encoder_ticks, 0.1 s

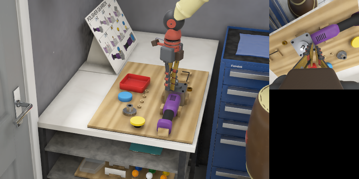R joints 6 8 33 101 0 38 -161, 531 -54 97, 0 0 -100, 44 90 0, 7. Torso joints 258. Base. Camera 385 1549 943, 15 -87 -48, -98 -19 2
2120,2133,2425,3193,2051,2484,219,7,258,0,0,2048

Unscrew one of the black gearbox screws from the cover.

2120,2133,2423,3193,2051,2488,224,22,258,0,0,2048
